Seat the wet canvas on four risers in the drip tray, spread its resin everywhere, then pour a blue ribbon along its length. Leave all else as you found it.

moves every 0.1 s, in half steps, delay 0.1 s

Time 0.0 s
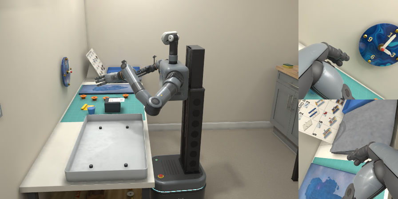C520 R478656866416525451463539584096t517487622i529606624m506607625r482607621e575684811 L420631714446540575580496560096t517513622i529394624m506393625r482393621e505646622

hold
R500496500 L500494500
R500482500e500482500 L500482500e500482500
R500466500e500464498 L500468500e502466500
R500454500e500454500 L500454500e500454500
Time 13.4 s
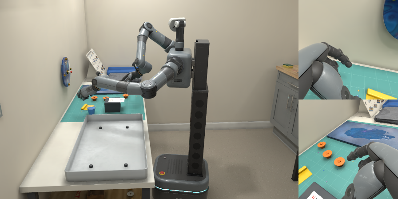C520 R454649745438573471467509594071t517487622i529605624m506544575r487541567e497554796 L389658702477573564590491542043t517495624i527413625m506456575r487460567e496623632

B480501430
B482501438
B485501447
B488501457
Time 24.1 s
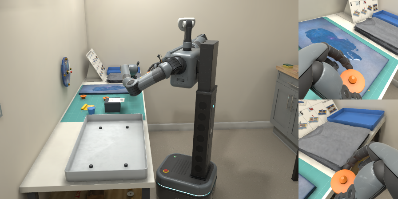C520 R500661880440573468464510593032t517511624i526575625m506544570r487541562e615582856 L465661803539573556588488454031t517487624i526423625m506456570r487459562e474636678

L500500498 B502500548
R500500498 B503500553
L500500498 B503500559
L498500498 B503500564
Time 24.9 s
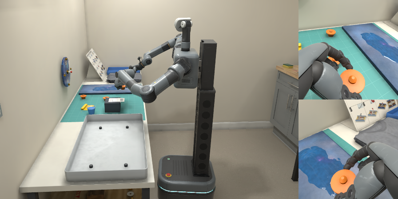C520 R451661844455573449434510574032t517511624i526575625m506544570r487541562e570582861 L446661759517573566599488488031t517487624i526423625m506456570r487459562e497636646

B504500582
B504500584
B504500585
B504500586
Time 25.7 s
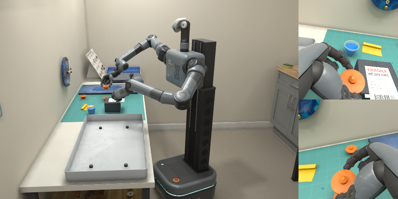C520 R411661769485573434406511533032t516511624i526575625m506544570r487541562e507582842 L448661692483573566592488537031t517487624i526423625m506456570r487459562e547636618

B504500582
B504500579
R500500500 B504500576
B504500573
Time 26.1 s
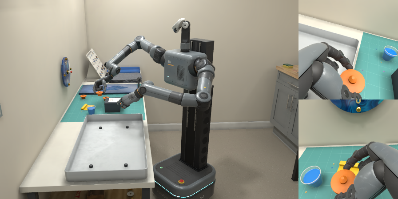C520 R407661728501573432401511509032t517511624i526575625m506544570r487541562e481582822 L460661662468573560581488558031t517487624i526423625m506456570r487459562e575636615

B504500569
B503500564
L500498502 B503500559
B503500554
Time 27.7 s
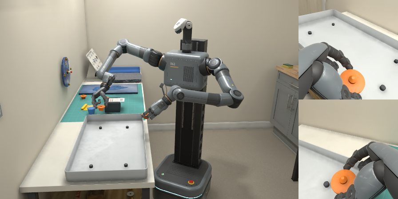C520 R420661661528573438405510469032t517511624i526575625m506544570r487541562e451582773 L496661622447573542551488585031t517487624i526423625m506456570r487459562e623636625

hold
hold
R501504492 L489506507
R502510480 L477512515
R500520464 L460522522
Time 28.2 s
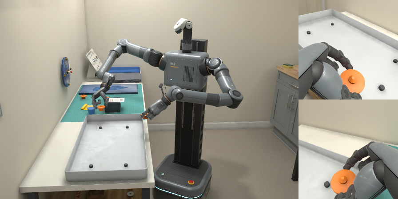C520 R421662660528573438405510469032t517511624i526575625m506544570r487541562e451582773 L494662624447573542551488585031t517487624i526423625m506456570r487459562e622636625

R501528454 L447530528
R502532447 L441532533
R502532445 L441532533
R502530445500502502500 L441532535
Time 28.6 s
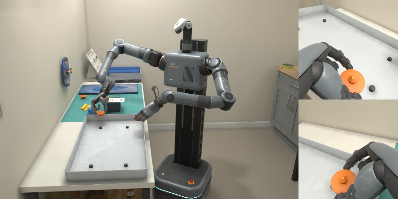C520 R421668650529573438406511469032t517511624i526575625m506544570r487541562e445581760 L483668630447573542551488585031t517487624i526423625m506456570r487459562e612639625

R503530451 L443532534
R502528462 L449532530e448518520
R503528472 L457532527e454518521
R502526484 L466528522e466514516
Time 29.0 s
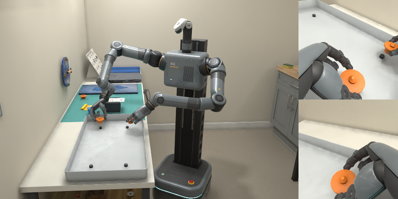C520 R422675640528574438405510469032t517511624i526575625m506544570r487541562e441583747 L471675636447573542551488585031t517487624i526423625m506456570r487459562e599643628

R501524492 L477526515498500500500e477510513
R500518498 L490524505
R502516500 L498524502
R500514500 L500520500
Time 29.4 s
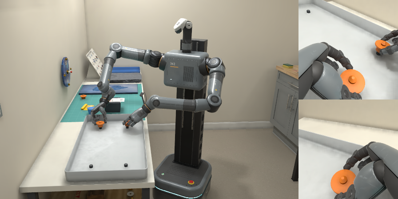C520 R422679639528574438405510470032t517511624i526575625m506544570r487541562e440586742 L467681639447574542551489585031t517487624i526423625m506456570r487459562e594645631

R500510500 L500516500
R500510502 L500514500
R500510500 L500512500
R500508500 L500508500
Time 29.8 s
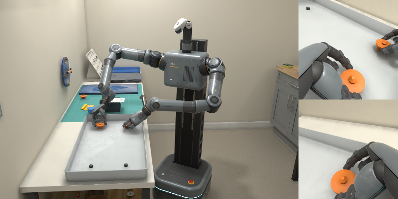C520 R422682639528574438405510470032t517511624i526575625m506544570r487541562e439588742 L466685639447574542551489585031t517487624i526423625m506456570r487459562e594646632

L502504500
L502504500
R500500500
Lt499496499
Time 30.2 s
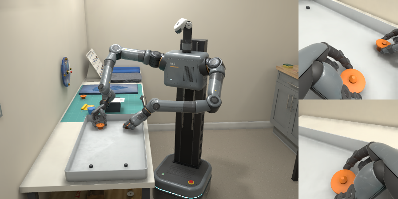C520 R422683639528574438405510470032t517511624i526575625m506544570r487541562e439588741 L467686639447574542551489585031t517487624i526423625m506456570r487459562e594647632

hold
Rt500503500i500497500 Lt499497500i500501500
Rt500501500i500499500 Lt500499500
Rt500499500i500501500 Lt501501501i500499500
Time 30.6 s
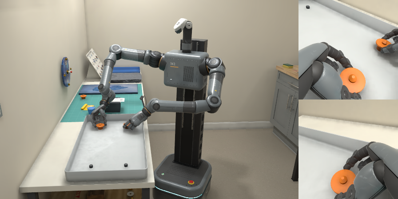C520 R422683639528574438405510470032t517511624i526575625m506544570r487541562e439588741 L467686639447574542551489585030t517486623i526425625m506456570r487459562e594647632

Rt500498500i500501500 Lt501502500i500498500
Rt500498500i500502500 Lt501502500i500498500
Rt500497500i500503500 Lt500503500i500497500
Rt500494500i500507500m500500501r500500501 Lt500505500i501493500m500500501r500500501
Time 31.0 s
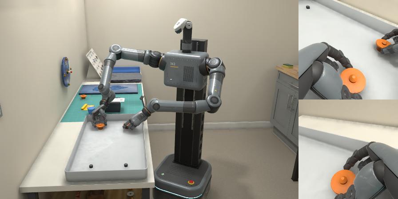C520 R422683639528574438405510470035t517509624i526577625m506544570r487541562e439588741 L467686639447574542551489585033t517489624i526423625m506456570r487459562e594647632

Ri501509500m500500503r500499502 Lt500506500i501491500m500500503r500501502
Rt500498500r500499503 Lt500504500r500501503
Rm500500503r500499503 Lm500500503r500501503
Rm500500502
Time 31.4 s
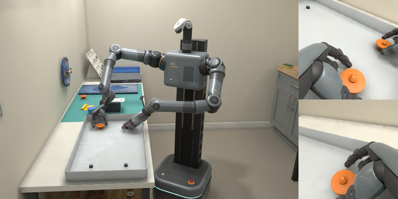C520 R422683639528574438405510470044t517505624i527586625m506544572r487541564e439588741 L467686639447574542551489585042t517494624i527415625m506456573r487460564e594647632

Lr500500502
Rm500500501r500500501 Lm500500501
R502498500
R502494500 L500498500
R500484500 L500490500
R496470502 L500480502
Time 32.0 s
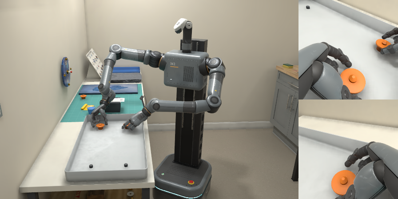C520 R422683639528574438405510470043t517505624i527587625m506544575r487540567e439588741 L467686639447574542551489585043t517495624i527414625m506456575r487460567e594647632

R491450507500502500500 L498466502
R481434512500506500500 L496452504
R470430519500508500500 L495434509
R458432525500510500500 L489422511e485480490
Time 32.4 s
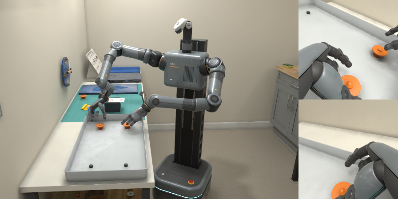C520 R419671640525574437404510473043t517505624i527587625m506544575r487540567e441583746 L466677639447574542551489585043t517495624i527414625m506456575r487460567e593644631

R445444532500512500500 L482426516498500502500
R436462537500512500500 L476438523
R434480537498512502500 L476456523
R441492533498510502500 L478472521500500502500
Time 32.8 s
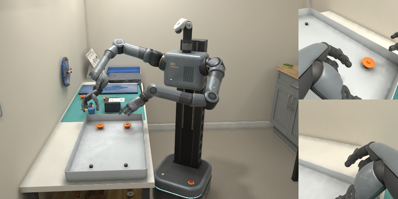C520 R406660647519574435402509482043t517505624i527587625m506544575r487540567e444580755 L462662643446573541551490585043t517495624i527414625m506456575r487460567e589640629

R460498522500506500500 L483486514
R475500515500504500500 L491496509
L496500504
R498498502
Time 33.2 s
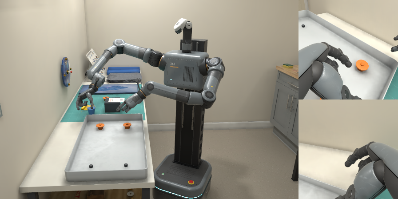C520 R398660652516574434401509486043t517505624i527587625m506544575r487540567e444581758 L458660646445573541551491585043t517495624i527414625m506456575r487460567e584638630

hold
hold
hold
B495500502
B486500506
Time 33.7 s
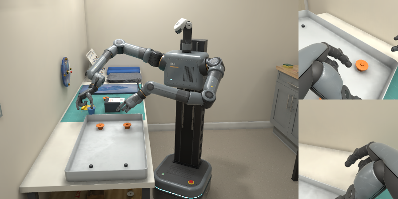C520 R398660652516573434401509486043t517505624i527587625m506544575r487540567e444581758 L458660646445573541551491585043t517495624i527414625m506456575r487460567e584638630

R502498502 B476500510
B467500514
B458499517
B450499521
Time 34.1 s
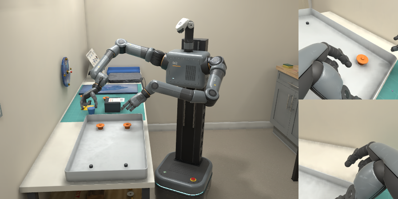C520 R405660656518574435402509483043t517505624i527587625m506544575r487540567e448581763 L466660653444573539549491587043t517495624i527414625m506456575r487460567e591638639

R502498500 L502498502 B444499523
B440499524
B436498527
B432498528
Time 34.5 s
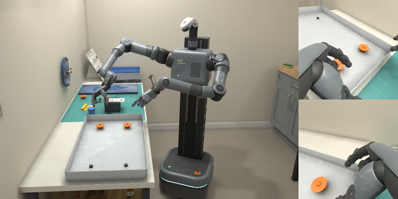C520 R422660667523573436403509476043t517505624i527587625m506544575r487540567e456581776 L483660668441573535542491590043t517495624i527414625m506456575r487460567e607638662

B431498527
B433498526
B435498526
B438498525
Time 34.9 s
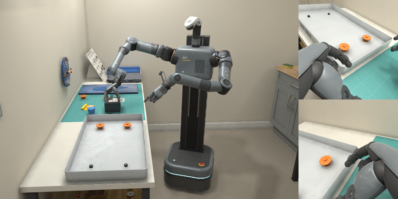C520 R440660682528573438406509467043t517505624i527587625m506544575r487540567e465581793 L501659688438573529534491594043t517495624i527414625m506456575r487460567e626638692

B442499522
B449499520
B456499518
R498502498 B464499516
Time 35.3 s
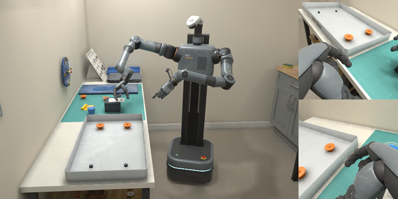C520 R454659696532573440408509461043t517505624i527587625m506544575r487540567e471581809 L514659706436573525528491596043t517495624i527414625m506456575r487460567e639638719

B473500510
B483500505
hold
B502500497
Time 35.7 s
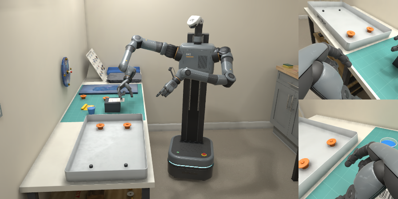C520 R459659702534573441409509459043t517505624i527587625m506544575r487540567e474581817 L519659714436573523525491596043t517495624i527414625m506456575r487460567e644638733

B509500487
B516499474
R498502502 L496500500 B522499462
B527499453
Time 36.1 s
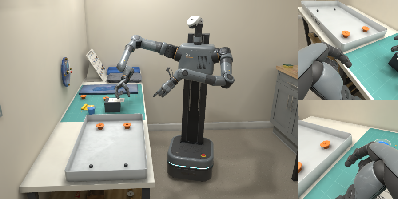C520 R452659705530574439407509464043t517505624i527587625m506544575r487540567e473581818 L512660713437573527531491595043t517495624i527414625m506456575r487460567e640638728

R496502502 B532498445
L500502500 B536498437
B540497431
L498500502 B543497428
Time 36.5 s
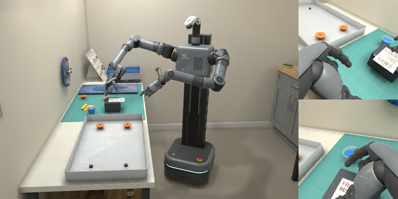C520 R428660720519573435402509481043t517505624i527587625m506544575r487540567e470581828 L489660717443573538547491588043t517495624i527414625m506456575r487460567e619638710

R498502502 B544497424
B544497423
B544497423
B542497426
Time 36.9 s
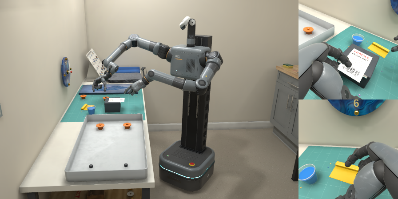C520 R405660741506574432400509501043t517505624i527587625m506544575r487540567e468581839 L464660726452573549564491577043t517495624i527414625m506456575r487460567e586638691

B539497431
B536497437
R502498500 B532498445
B527498455
